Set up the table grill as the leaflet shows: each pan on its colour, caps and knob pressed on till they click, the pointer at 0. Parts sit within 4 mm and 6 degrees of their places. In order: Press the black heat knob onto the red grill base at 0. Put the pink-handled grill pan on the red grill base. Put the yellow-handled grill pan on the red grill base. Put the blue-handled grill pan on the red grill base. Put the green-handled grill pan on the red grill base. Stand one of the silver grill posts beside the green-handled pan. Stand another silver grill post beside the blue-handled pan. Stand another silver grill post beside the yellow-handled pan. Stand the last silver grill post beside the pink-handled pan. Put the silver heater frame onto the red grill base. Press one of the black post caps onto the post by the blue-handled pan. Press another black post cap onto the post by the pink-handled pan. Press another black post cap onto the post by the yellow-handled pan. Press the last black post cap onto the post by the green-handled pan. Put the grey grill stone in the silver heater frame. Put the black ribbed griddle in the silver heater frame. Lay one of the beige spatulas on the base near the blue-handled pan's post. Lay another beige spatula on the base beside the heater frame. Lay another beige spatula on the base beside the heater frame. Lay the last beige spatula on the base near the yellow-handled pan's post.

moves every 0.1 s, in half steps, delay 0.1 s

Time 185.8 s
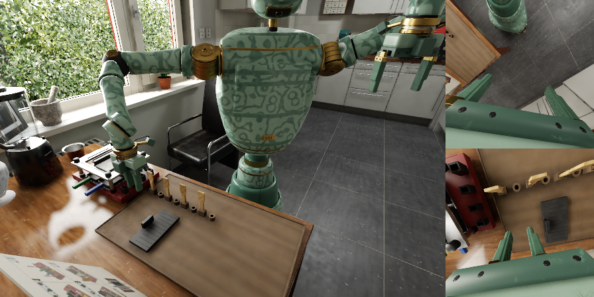C529 R426619396501600500587500451030e404529455 L609535395500600500599501510110e660489446

R545542435499500502500
R530534455e522526444
R517522471e516514465
R507508486
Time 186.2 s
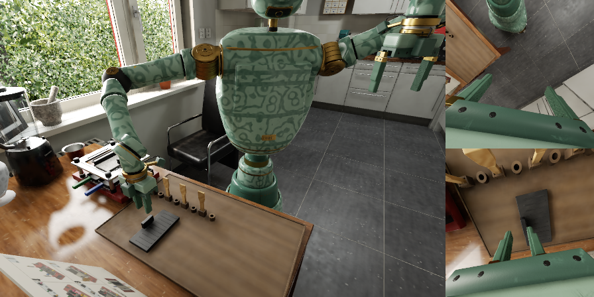C529 R436628382500600501587500451030e410539439 L609536395499600500599501510110e660489446

hold
hold
hold
hold
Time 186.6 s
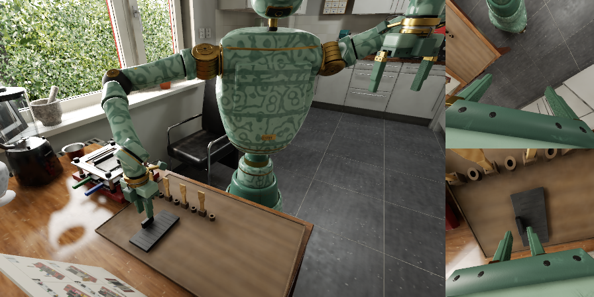C529 R437629380500600500587500451030e411540438 L609536395499600500599501510110e660489446

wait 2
R499510502
R499522502
R500538500
R500548500
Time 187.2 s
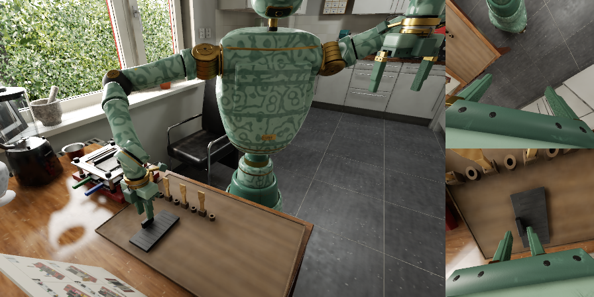C529 R436632380500600500587500451030e411540437 L609535395499600500599501510110e660489446

R499542502
R499528502
R500514500
hold
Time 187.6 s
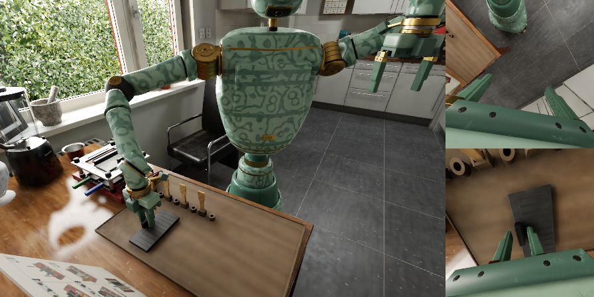C529 R436640380500600500587500451030e413544435 L609536395499600500599501510110e660489446

hold
R499498502500500500469
hold
hold
